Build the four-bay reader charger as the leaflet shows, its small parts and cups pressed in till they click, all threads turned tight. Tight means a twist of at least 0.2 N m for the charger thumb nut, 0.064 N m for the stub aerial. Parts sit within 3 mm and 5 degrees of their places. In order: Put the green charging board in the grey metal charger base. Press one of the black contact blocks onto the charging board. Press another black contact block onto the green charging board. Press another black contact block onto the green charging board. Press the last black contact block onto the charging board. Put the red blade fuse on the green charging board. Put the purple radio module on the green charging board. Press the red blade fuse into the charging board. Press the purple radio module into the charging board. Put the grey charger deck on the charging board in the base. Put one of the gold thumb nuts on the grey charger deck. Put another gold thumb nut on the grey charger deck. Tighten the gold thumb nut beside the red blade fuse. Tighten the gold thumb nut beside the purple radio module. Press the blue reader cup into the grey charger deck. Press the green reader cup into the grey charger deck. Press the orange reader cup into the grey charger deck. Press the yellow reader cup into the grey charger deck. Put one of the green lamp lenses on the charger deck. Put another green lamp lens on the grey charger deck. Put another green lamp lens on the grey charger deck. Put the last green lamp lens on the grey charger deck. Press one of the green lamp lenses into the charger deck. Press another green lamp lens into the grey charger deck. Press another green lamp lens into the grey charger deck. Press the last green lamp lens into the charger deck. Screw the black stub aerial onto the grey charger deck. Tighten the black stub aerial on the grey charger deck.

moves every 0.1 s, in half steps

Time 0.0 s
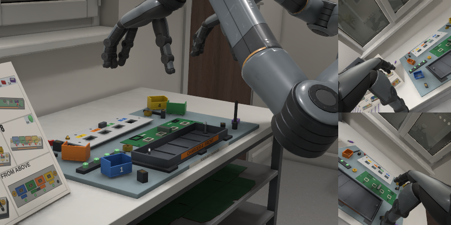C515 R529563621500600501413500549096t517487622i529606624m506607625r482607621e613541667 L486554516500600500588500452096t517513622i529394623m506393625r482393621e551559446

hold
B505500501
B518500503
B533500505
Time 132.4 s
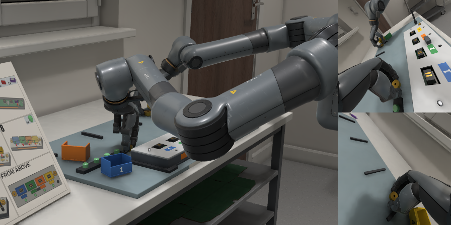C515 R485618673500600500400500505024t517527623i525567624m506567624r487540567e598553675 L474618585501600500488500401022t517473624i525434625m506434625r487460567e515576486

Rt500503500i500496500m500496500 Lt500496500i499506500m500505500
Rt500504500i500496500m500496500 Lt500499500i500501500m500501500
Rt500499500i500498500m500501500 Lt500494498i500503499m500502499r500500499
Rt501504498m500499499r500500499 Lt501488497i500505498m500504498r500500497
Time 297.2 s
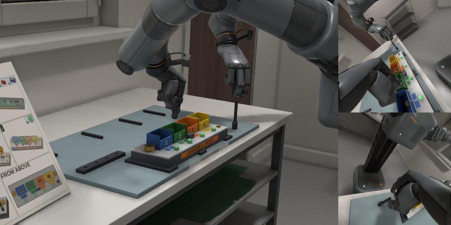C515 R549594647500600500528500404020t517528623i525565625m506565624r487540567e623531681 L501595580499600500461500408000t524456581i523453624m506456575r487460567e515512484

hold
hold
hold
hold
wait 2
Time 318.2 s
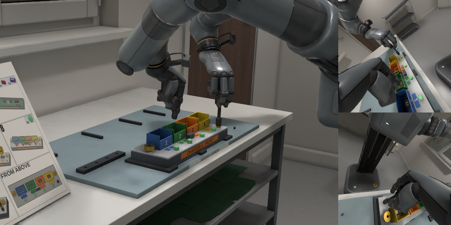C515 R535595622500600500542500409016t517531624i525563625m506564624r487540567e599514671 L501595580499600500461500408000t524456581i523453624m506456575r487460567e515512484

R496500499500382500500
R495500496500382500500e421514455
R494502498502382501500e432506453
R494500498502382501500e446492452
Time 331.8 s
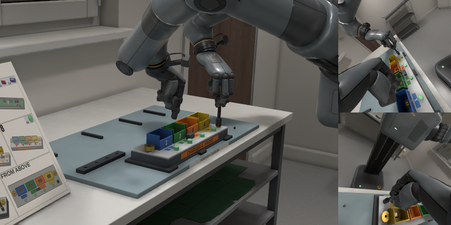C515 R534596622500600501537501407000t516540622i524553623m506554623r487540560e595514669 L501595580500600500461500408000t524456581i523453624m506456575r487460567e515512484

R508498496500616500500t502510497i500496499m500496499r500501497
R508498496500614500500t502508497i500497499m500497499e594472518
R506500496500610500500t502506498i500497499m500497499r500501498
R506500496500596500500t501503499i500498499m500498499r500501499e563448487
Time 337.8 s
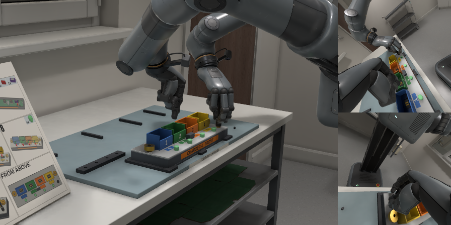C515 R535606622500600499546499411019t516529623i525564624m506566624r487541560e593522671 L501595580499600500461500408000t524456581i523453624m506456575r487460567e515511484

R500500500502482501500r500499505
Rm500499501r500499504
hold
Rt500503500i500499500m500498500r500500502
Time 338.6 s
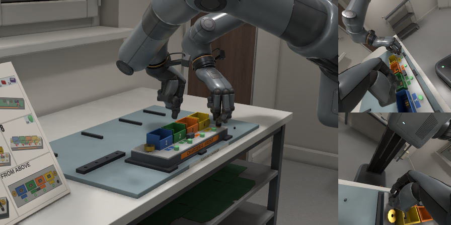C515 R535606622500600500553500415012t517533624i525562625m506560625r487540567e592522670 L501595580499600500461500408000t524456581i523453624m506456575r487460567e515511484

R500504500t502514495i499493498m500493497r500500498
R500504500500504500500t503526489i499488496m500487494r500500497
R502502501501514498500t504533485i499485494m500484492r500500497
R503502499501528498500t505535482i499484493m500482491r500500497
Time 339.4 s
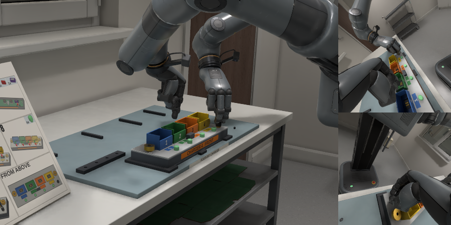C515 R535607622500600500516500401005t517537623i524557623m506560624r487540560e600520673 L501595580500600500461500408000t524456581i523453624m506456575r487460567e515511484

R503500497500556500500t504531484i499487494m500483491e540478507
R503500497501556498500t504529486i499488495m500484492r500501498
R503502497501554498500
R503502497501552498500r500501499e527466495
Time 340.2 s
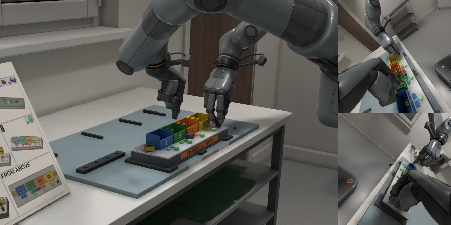C515 R535607621500600500450499414005t517537622i524557623m506560624r487542557e612509673 L501595580500600500461500408000t524456581i523453624m506456575r487460567e515511484

hold
R503500499t503521491i499491496m500488494r500501500
R503500499500494500500t501507498i500497499m500496498r500501500
R502498501500464500500t500499500i500501500m500501500r500499500
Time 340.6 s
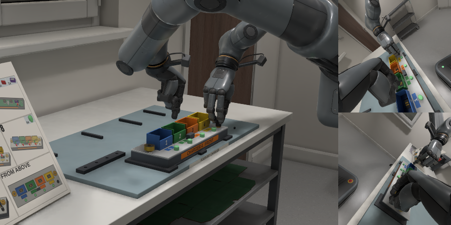C515 R535607621500600500454500411007t517536623i525558624m506561624r486543557e612509673 L501595580500600500461500408000t524456581i523453624m506456575r487460567e515511484

R502496501500430500500t500499500i500501500m500501500r500499500e468546511
R499496502500404500500t500499500i500501500m500501500
R497498501500392500500t500498500i500502500m500501500e420538485
R496498500500398500500t500494500i500505500m500504500r500500502
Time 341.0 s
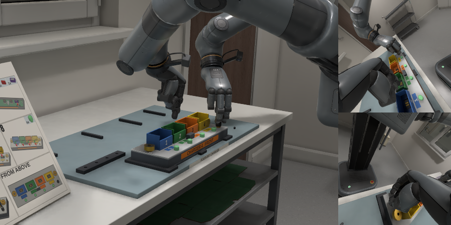C515 R535606622500600500524500403012t517533623i525561624m506563625r487542557e601519673 L501595580499600500461500408000t524456581i523453624m506456575r487460567e515511484

R496498500500414500500t500493500r500499505
R497500501500450500500i500503501m500502500r500499505
R499500502t500498501i500502501r500499506
Rr500499505
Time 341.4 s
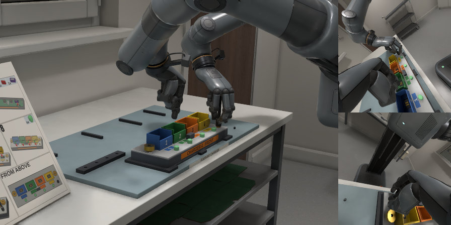C515 R534606622500600499553499415022t517527623i525565625m506566625r487540564e592523670 L501595580499600500461500408000t524456581i523453624m506456575r487460567e515511484

Rr500500504
Rt500503500i500497500m500497500
Rt500506500i500495500m500495500
R500502500t500506500i500495500m500495500
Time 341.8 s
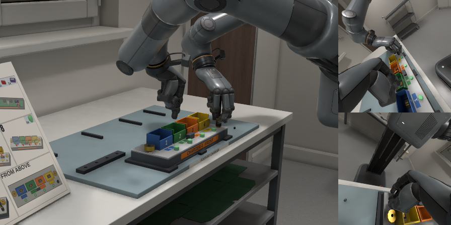C515 R534606622500600500552500415014t517531624i525562625m506562625r487541566e592523670 L501595580499600500461500408000t524456581i523453624m506456575r487460567e515511484

Rt500506500i500495500m500495500
R502502501t501505499i500498499m500497499
R500504500t502518493i499491497m500491496r500500498
R500504500500502500500t504531485i499485494m500485492r500500497
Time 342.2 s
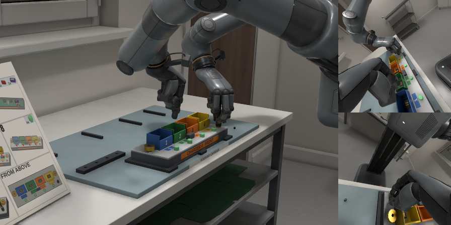C515 R534607622500600500552500415007t517536623i524558624m506559624r487541565e592523670 L501595580499600500461500408000t524456581i523453624m506456575r487460567e515511484

R502502501501514498500t504533483i499484493m500484491r500500497e507494503
R503502499501528498500t505534482i499483493m500483491r500500497
R503500499500540500500m500482491r500500497
R503500499500550500500i499484493r500500497e536482512
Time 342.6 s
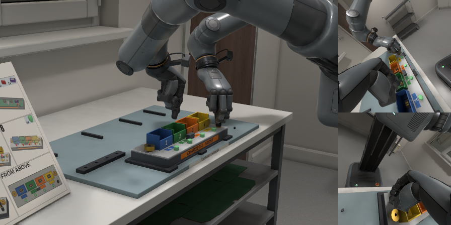C515 R535607622500600500531499405005t517537623i524557624m506560624r487541561e596522672 L501595580500600500461500408000t524456581i523453624m506456575r487460567e515511484

R503502497500554500500t504531484i499486493m500483491r500500497
R503500497500554500500t504528487i499487495m500485493
R503500497500554500500t504526488i499489495m500486493r500501497
R503500497501556498500t504525489e535474503
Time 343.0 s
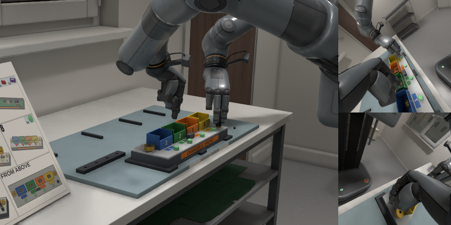C515 R535607622500600499490499401005t517537623i524557624m506560624r487541558e605518674 L501595580500600500461500408000t524456581i523453624m506456575r487460567e515511484

R503500497501556498500t503524489m500487493
R503502497502552501500i499489496r500501499
R503500497502544501500t503526488m500486493
R503500499500534500500t504530485i499487494m500484492
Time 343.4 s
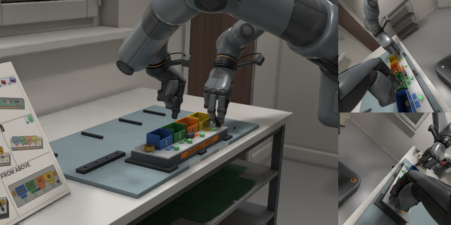C515 R535607621500600500455500411006t516537623i524557624m506560624r486542556e611512674 L501595580500600500461500408000t524456581i523453624m506456575r487460567e515511484

R503500499501520498500t505532484i499485493m500483491
Rt505531485i499486494
Rt505532484i499485494m500482491
hold
Rt504525489i499489496m500487494
R503500499500500500500t501509497i500496498m500495498
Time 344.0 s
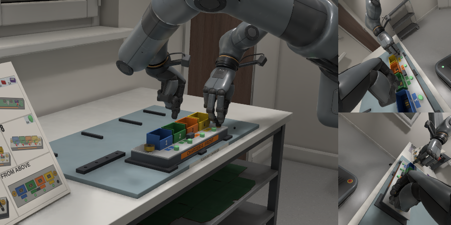C515 R535607621500600500449500414005t516537623i524557624m506560624r486542556e612510673 L501595580500600500461500408000t524456581i523453624m506456575r487460567e515511484

R502498501500494500500t500499500i500501500m500501500
R502498501501464498500t500499500i500501500e485524507
R499496502500430500500t500498500i500501500m500502500
R499496502500404500500t500498500i500502500m500502500e442544500
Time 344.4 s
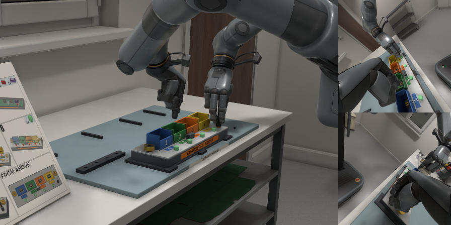C515 R535607622500600500474500403010t516534623i525559624m506562625r486542556e609515675 L501595580499600500461500408000t524456581i523453624m506456575r487460567e515511484

R497498503500392500500t500495500i500505500m500504500r500499502
R496498500498398499500i500505500m500504499r500499505e420532479
R496500500498416499500t501496501m500502500r500499505
R497500501500450500500m500499500r500499506
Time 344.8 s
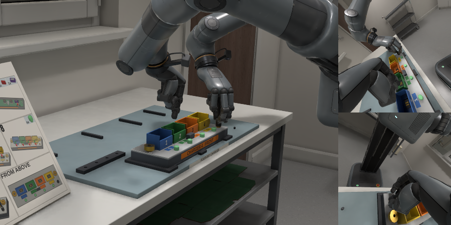C515 R535606622500600499546499411020t516529623i525564624m506567624r487541561e594522671 L501595580499600500461500408000t524456581i523453624m506456575r487460567e515511484

R500500500502482501500i500501501r500499505
Rm500499500r500499504
hold
Rt500504500i500497500m500498501r500500501
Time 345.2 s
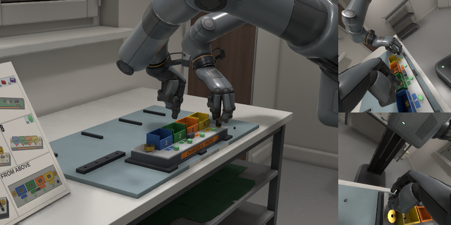C515 R535606622500600500553500415021t517528624i525565625m506565624r487540566e592523670 L501595580499600500461500408000t524456581i523453624m506456575r487460567e515511484

Rt500506500i499494500m500496501
R500502500t500506500i499494500m500495500
Rt500505500i500495500m500494500
R500504500t501509497i500495498m500495498
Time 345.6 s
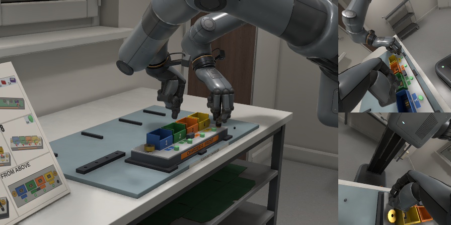C515 R535606622500600500553500415010t517533624i525559625m506561625r487540566e592523670 L501595580499600500461500408000t524456581i523453624m506456575r487460567e515511484

Rt502522491i499489496m500490495r500500497
R500504500500502500500t504529486i499486494m500487492
R502502501500514500500t503528487r500500497
R503502499500528500500t504529486i499486494m500486493r500500497e519490507
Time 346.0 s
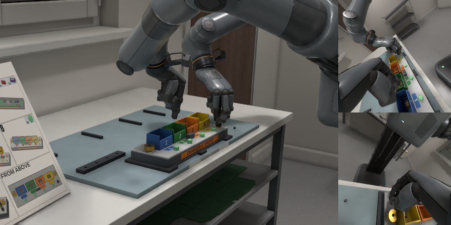C515 R535607622500600500549500413005t517537623i524557624m506560624r487540563e593523671 L501595580500600500461500408000t524456581i523453624m506456575r487460567e515511484

R503502499500542500500t505532484i499485493m500484492r500500497
R503500499500550500500t505531484r500500497
R503500499500554500500t505530485i499486494r500500497
R503502497500556500500t504529486i499487494m500485492e540478508
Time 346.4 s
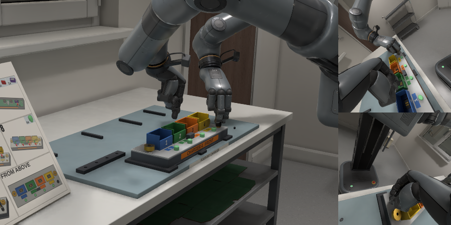C515 R535607622500600500515500401005t517537623i524557624m506560624r487540559e601520674 L501595580500600500461500408000t524456581i523453624m506456575r487460567e515511484

R503500497500554500500t504528487m500485493r500501498
R503500497501554498500
R503502497501554498500t504527488i499488495m500486493r500501499
R503502499500554500500e531470497
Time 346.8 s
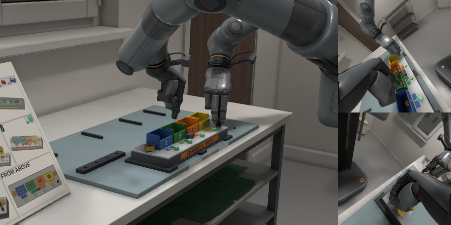C515 R535607622500600500474500403005t516537623i524557624m506560624r487541558e609515675 L501595580500600500461500408000t524456581i523453624m506456575r487460567e515511484

R503502499500546500500r500501499
R503502499500534500500
R503502499501518498500
R503502499501506498500
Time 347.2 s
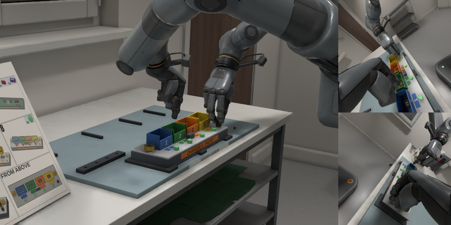C515 R535607621500600500450500413005t516537623i524557624m506560624r487542557e612510673 L501595580500600500461500408000t524456581i523453624m506456575r487460567e515512484

hold
hold
R503500499t503514495i500494498m500492497
R502500501500494500500t500499500i500499500m500499500
R500498500500464500500i500501500m500501500
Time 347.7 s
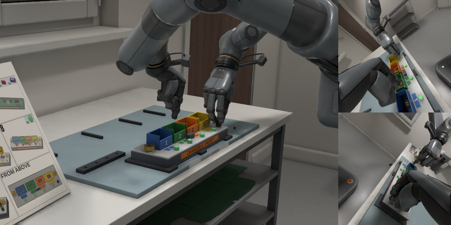C515 R535607621500600500451500413007t516536623i524557624m506561624r487542557e612511674 L501595580500600500461500408000t524456581i523453624m506456575r487460567e515512484

R499496502500430500500t500499500i500501500m500502500e465540508
R499496504500404500500t500499500i500502500m500502500
R497498501500392500500t500498500i500502500m500502500e421542488
R496500500500400500500t500494500i501505500m500504500r500499504
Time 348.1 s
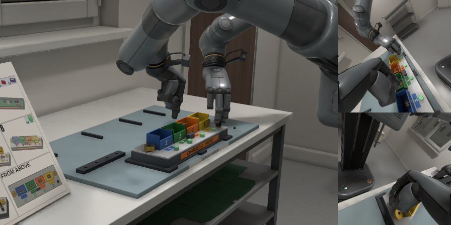C515 R535606622500600500515500401012t516533623i525560624m506564625r487542557e601520674 L501595580499600500461500408000t524456581i523453624m506456575r487460567e515511484

R496498500500414500500t501495500r500499505e433520475
R497498501500450500500i500504500m500501500r500499505
R500500500500484500500m500499500r500499505
Rr500499505
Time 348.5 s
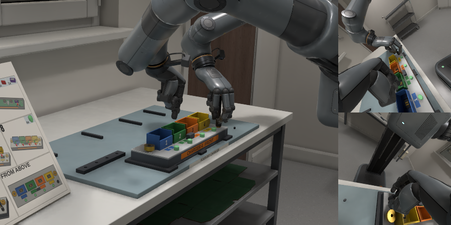C515 R534606622500600499553499415020t517529623i525565624m506566625r487541563e592523670 L501595580499600500461500408000t524456581i523453624m506456575r487460567e515511484

Rt500499501
Rt500501501i500499501m500497500r500500502
Rt500504500i500497500m500495500
R500502500t500506500i500495500m500495500
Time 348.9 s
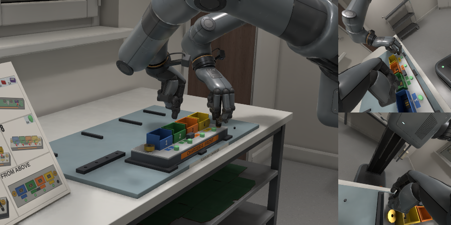C515 R535606622500600499553499415017t517530624i525564625m506563625r487540566e592523670 L501595580500600500461500408000t524456581i523453624m506456575r487460567e515511484

Rt500505500i499494500m500495500
R500502500t500504500m500496500
R500502500t501506498i500498499m500497498
R500504500500502500500t502518493i499493497m500491495r500500498
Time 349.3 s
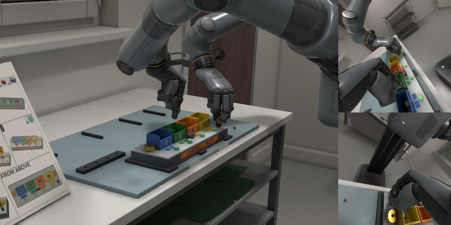C515 R535607622500600500553500415009t517534624i525559625m506560625r487540567e592523670 L501595580499600500461500408000t524456581i523453624m506456575r487460567e515511484

R500504500500514500500t503524490i499490496m500489494r500500497
R502502501500528500500t503524490i499490496m500488494r500500497
R503500499500540500500t503528487i499488495m500486493r500500497e530488511
R503500499501550498500t504531485i499486494m500484492r500500497
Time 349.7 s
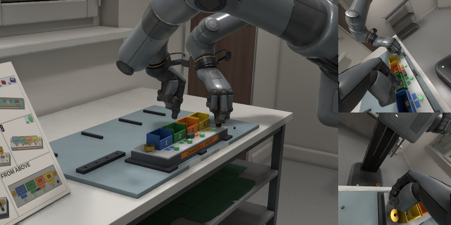C515 R535607622500600500536500407006t517536623i524557624m506559624r487540563e596522672 L501595580500600500461500408000t524456581i523453624m506456575r487460567e515511484

R503500499501554498500t505534482i499484493m500482490r500500497
R503500499500556500500t504531484i499487494m500483491r500500497e543480512
R503500497500556500500t505533482i499485493m500482490
R503500497500554500500t505533483r500501497
